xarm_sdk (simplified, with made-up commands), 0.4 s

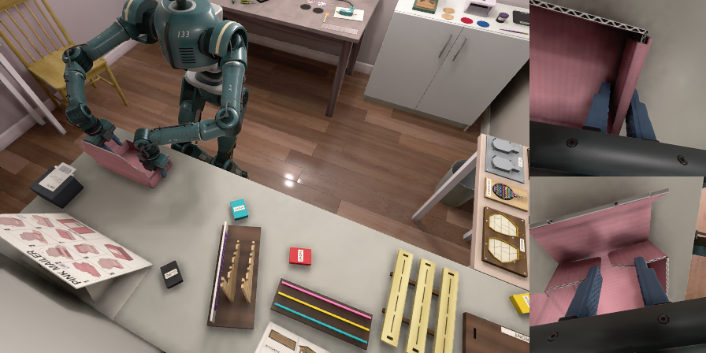R 508 -91 61, -14 13 -98, -99 -9 13, 40. L 503 129 20, 1 0 -100, -8 100 0, 19. Base. Camera 884 806 976, -49 -26 -83, -47 88 1
right.set_servo_cartesian([507.6, -91.5, 61.1, 172.2, 8.3, -86.1])
right.set_gripper_position(308)
left.set_servo_cartesian([502.7, 129.1, 20.3, -179.9, 0.4, -175.4])
left.set_gripper_position(144)
base.move(0.0, 0.0, 0.0)

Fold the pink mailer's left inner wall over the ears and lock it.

right.set_servo_cartesian([507.6, -92.8, 54.3, 172.2, 8.0, -86.2])
right.set_gripper_position(310)
left.set_servo_cartesian([502.6, 129.1, 41.7, -180.3, 0.2, -175.3])
left.set_gripper_position(152)
base.move(0.0, -0.1, 0.0)
